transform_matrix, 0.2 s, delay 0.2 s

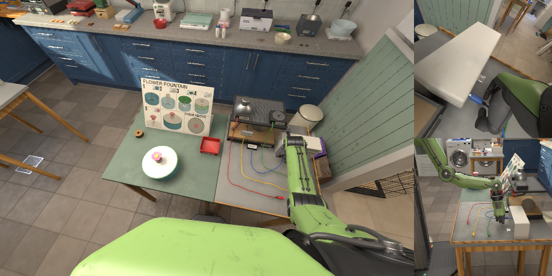R 516 -372 26, 17 31 -93, -11 -94 -33, 11, tips 17 29 106, 18 65 108, 7 44 74, -10 40 66. Base. Camera 120 6 798, 54 5 -84, 10 -100 0
matrix: 0.980 -0.107 0.170 0.516 -0.157 -0.937 0.314 -0.372 0.126 -0.334 -0.934 0.026; gripper: 0.011; thumb: 0.017 0.029 0.106; index: 0.018 0.065 0.108; middle: 0.007 0.044 0.074; ring: -0.010 0.040 0.066
base: 0.000 0.000 0.000

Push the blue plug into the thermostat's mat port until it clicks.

matrix: 0.980 -0.107 0.170 0.516 -0.157 -0.936 0.315 -0.372 0.126 -0.335 -0.934 0.026; gripper: 0.003; thumb: 0.018 0.033 0.106; index: 0.018 0.057 0.108; middle: 0.007 0.043 0.073; ring: -0.010 0.041 0.065
